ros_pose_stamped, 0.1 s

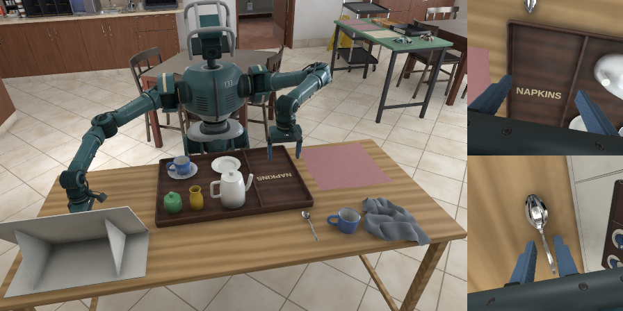R 540 -528 28, 1 1 -100, 100 -4 1, 26. L 500 207 200, -1 0 -100, -8 -100 0, 93. Base. Camera 1436 -107 863, -82 11 -56, 16 99 -4
right_pose: {position: {x: 0.5399, y: -0.5284, z: 0.0277}, orientation: {x: -0.720, y: -0.693, z: -0.008, w: 0.000}}
right_gripper: {position: 0.0263}
left_pose: {position: {x: 0.5003, y: 0.2072, z: 0.1999}, orientation: {x: -0.999, y: 0.042, z: 0.005, w: 0.001}}
left_gripper: {position: 0.0931}
base: {forward: 0.0000, left: 0.0000, turn_left: 0.000}

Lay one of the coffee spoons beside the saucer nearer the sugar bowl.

right_pose: {position: {x: 0.5399, y: -0.5284, z: 0.0229}, orientation: {x: -0.719, y: -0.695, z: -0.008, w: 0.001}}
left_pose: {position: {x: 0.5004, y: 0.2073, z: 0.1998}, orientation: {x: -0.999, y: 0.042, z: 0.005, w: 0.001}}
base: {forward: -0.0002, left: 0.0000, turn_left: 0.000}
